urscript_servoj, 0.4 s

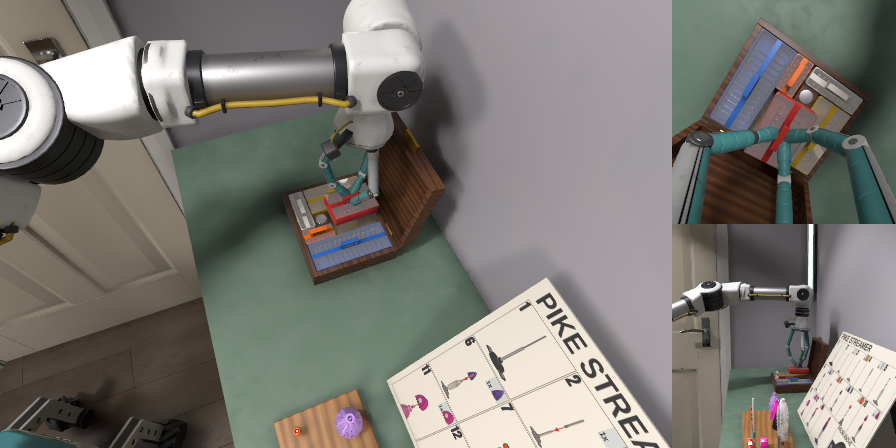R joints 128 18 100 56 60 93 74, 617 -643 88, -5 6 -100, 82 58 0, 3, tips 0 -13 199, 5 3 198, -4 3 198. Torso joints 174. Base. Camera 206 -689 645, 52 9 -85, 19 -98 1
servoj([2.2279, 0.3113, 1.7501, 0.9713, 1.0518, 1.6205, 1.2859])
rq_move(251)
set_thumb([0.000, -0.013, 0.199])
set_index([0.005, 0.003, 0.198])
set_middle([-0.004, 0.003, 0.198])
set_torso([0.174])
set_base([0.000, 0.000, 0.0000])

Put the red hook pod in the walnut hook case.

servoj([2.2319, 0.3265, 1.7592, 0.9701, 1.0443, 1.6127, 1.3415])
set_thumb([0.000, 0.001, 0.194])
set_index([-0.006, -0.008, 0.192])
set_middle([0.008, -0.009, 0.191])
set_torso([0.175])
set_base([0.000, 0.000, -0.0005])
